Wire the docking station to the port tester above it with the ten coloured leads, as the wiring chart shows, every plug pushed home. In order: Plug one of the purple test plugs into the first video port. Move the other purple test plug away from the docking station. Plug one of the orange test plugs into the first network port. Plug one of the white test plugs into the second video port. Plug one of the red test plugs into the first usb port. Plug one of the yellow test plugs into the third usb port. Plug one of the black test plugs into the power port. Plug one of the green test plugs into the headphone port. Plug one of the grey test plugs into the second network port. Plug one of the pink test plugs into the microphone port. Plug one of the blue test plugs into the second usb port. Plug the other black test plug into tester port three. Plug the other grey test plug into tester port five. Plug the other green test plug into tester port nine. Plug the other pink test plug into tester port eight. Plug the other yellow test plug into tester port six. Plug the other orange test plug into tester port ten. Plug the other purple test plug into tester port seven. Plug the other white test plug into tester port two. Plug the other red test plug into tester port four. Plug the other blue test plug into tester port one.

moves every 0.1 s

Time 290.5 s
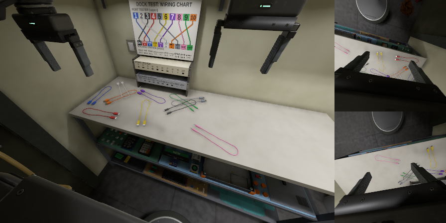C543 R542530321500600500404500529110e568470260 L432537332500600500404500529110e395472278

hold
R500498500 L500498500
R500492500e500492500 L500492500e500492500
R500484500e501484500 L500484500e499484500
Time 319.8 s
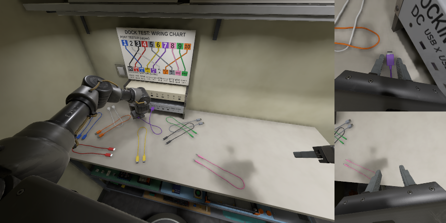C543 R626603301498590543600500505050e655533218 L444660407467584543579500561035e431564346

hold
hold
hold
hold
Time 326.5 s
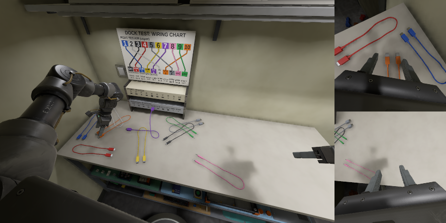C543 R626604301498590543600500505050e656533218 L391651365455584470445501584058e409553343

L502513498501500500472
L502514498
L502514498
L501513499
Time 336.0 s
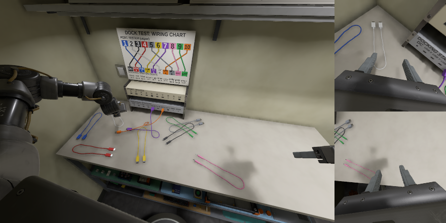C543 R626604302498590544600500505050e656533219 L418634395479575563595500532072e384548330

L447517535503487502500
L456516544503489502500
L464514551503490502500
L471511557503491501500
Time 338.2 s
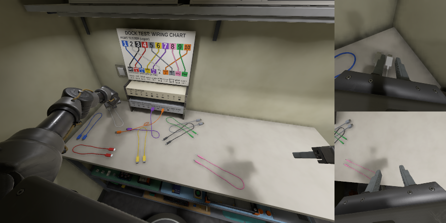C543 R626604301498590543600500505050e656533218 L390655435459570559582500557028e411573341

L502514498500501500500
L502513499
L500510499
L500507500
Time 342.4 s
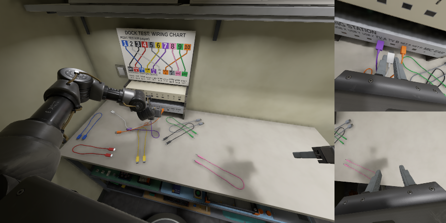C543 R626604301498590543600500505050e656533218 L481641398515569570598500479019e417556345

L501504508
L500501504
hold
hold
hold
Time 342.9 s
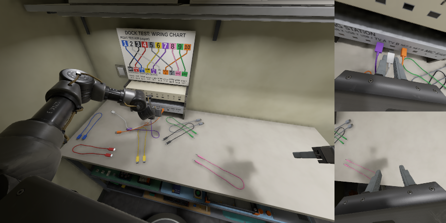C543 R626604301498590543600500505050e656533218 L482642400515569571598500479019e417557345

L500500503500501500500
L501500506
L502499511
L503499513501500499500
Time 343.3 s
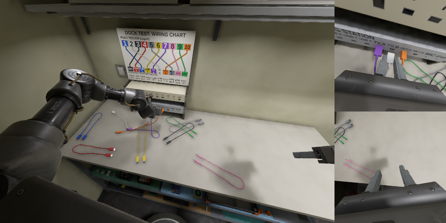C543 R626604301498590543600500505050e656533218 L482641403516569570598500478019e418557345

L503500514
L502500512502500499500
L502500511
L501500512
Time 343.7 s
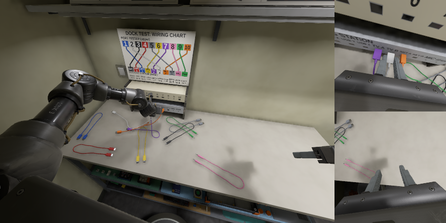C543 R626604302498590544600500505050e656534219 L483642406516569571597500478019e419558346

L501500511
hold
hold
hold
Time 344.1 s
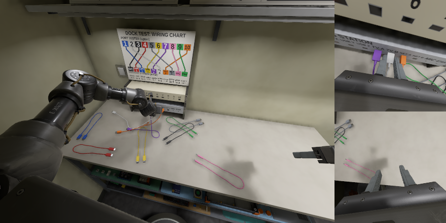C543 R626604302498590544600500505050e656534219 L483642407516569570598500478019e419558346

hold
L500500505
L500500503501500500500
L500500500
L499500498500500500500
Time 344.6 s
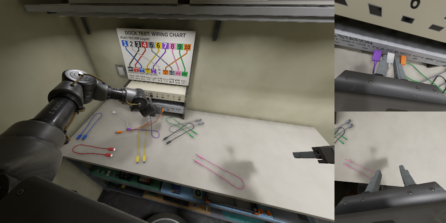C543 R626604301498590543600500505050e656533219 L483642406516569571598500478019e419557345

hold
hold
hold
L500500499500500500510
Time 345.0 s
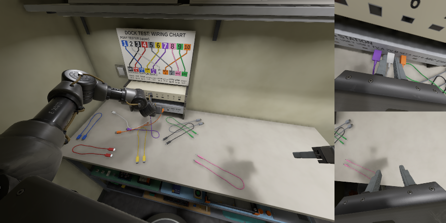C543 R626604301498590543600500505050e656533218 L483642405516569571598500478019e418557345

L500500500500501500509
hold
hold
L499497498
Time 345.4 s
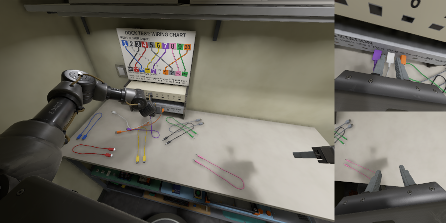C543 R626604301498590543600500505050e656533218 L483642406517569571597500477028e418557345

L499494495
L497490489e496489499
L496486483e493486500
L495481476e489487497
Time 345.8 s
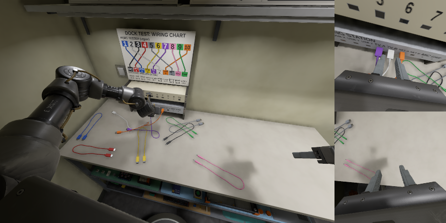C543 R626604301498590543600500505050e656533218 L482637400517569571597500477028e416554345

L493478470e486487496
L487479466499504500500e475485492
L480484462498510501515e461486485
L469494460497518501500
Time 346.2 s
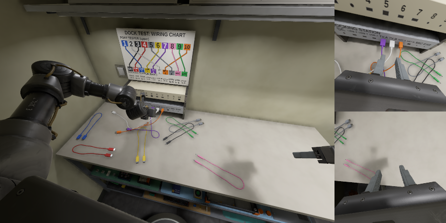C543 R625604301498590543600500505050e655533218 L475629385523570568595500468028e405548341

L460502460496524502536
L452508461495531502500
L449511461495535502523
L448512460496537503500
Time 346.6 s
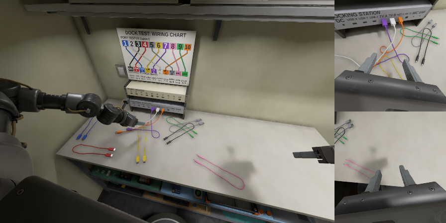C543 R626604301498590543600500505050e656534218 L456633369545575548572500431072e374551321

L448514459497537504500
L447515459497537504500
L447516461497537504500
L447517461497536505500
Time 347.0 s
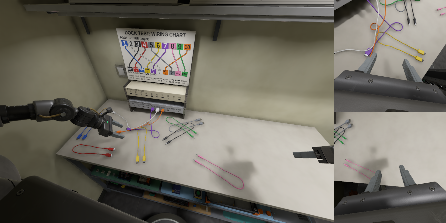C543 R626604302498590544600500505050e656534219 L434639353558580517528500404072e357554301

L450517463498534505500
L458518468499529504500
L467520475499522504500
L479519484500514503500
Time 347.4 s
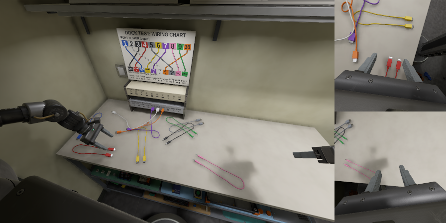C543 R626604301498590543600500505050e656533219 L418647341555583495491500400072e354555296

L490515493500507501500
L496510497
hold
L500501500500500501500
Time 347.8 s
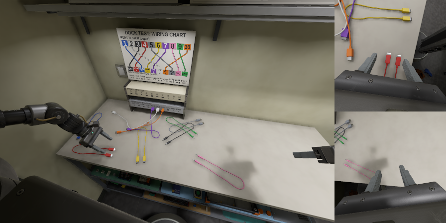C543 R626604301498590543600500505050e656533218 L416650340554584493487500401072e355555297

hold
hold
hold
L500502500500500500460
L500505501500500500460
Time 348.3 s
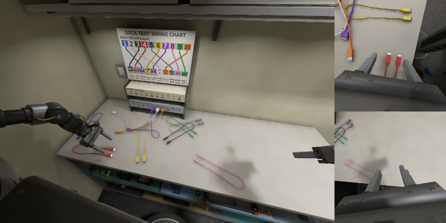C543 R626604301498590543600500505050e656533218 L416650340554584493487500401072e355555298

L500509501500500500460
L500512501500500500463
L500514501
L500514501
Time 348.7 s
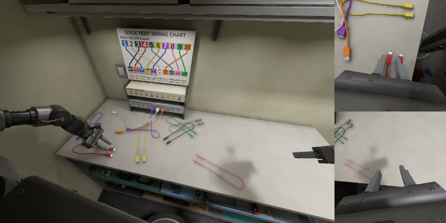C543 R626604301498590543600500505050e656533218 L416655340554584493487500401025e357556300

L500513501
L500512500
L500509500
L500506500
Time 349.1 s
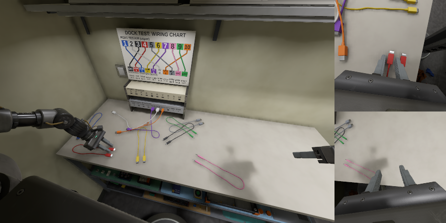C543 R626604301498590543600500505050e656533218 L416660341554584493487500401025e358558303

hold
hold
hold
L500500500500500500475
hold
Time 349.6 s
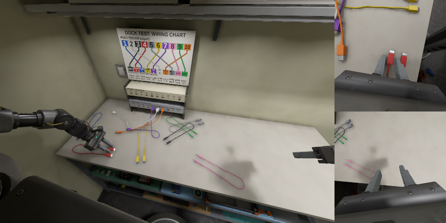C543 R626604301498590543600500505050e656533219 L416661341554584493487500401025e358558303

hold
hold
hold
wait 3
L500496500
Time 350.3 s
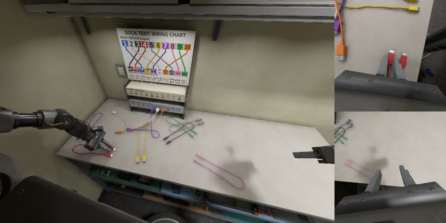C543 R626604301498590543600500505050e656533218 L416661341554584493487500401015e359558303

L500490500
L500482500
L500476500
L502470503500497500500
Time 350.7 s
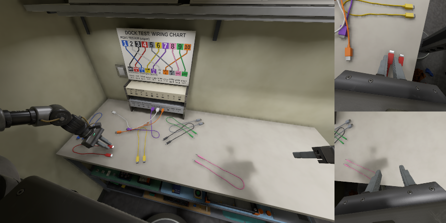C543 R626604301498590543600500505050e656533218 L416653341554584493488500401015e356556300

L505468508500493500500
L510471519500486500500
L514476529500479499500
L519480540500471499500
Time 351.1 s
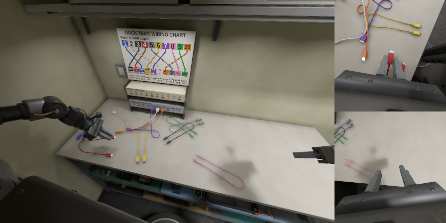C543 R626604302498590543600500505050e656533219 L421641350554584506512500401015e355555297

L523482547500466500500
L525483551500463500500
L525484552501461500500
L524488552501461500500
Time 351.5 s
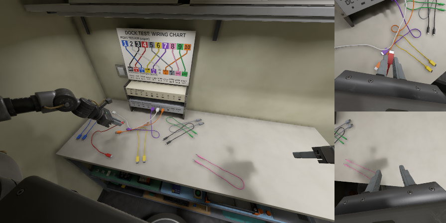C543 R626604301498590543600500505050e656533219 L431634371543584533561500421015e359553305

L523493551501461500500e531494542
L522500550500463500500
L522505550500464501500
L519511546500470501500
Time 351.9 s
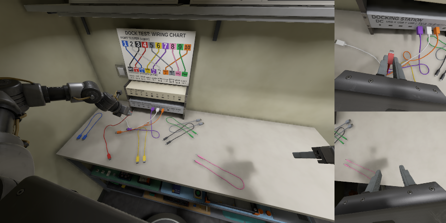C543 R626604301498590543600500505050e656534219 L440635392521584550592499462015e375552323

L516514541501477501500
L511514534501487501500
L507513527501494501500
L504511520500498500500
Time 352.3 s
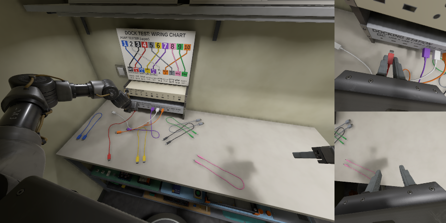C543 R626604301498590543600500505050e656534218 L445641405512584553598500478015e390555334

L502508514
L501503508
L501501503
hold
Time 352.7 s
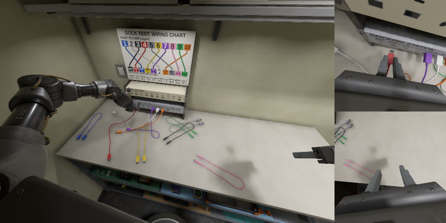C543 R626604301498590543600500505050e656534218 L445642408512584553598500478015e393557336

hold
hold
L500500503e503497502
L501500506
L503500511501500501500
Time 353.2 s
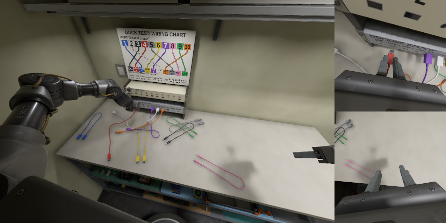C543 R626603301498590543600500505050e656533218 L446642409512584553598500478015e394556336

L504500513
L504500513501499500500
L502500512502499499500
L502500511
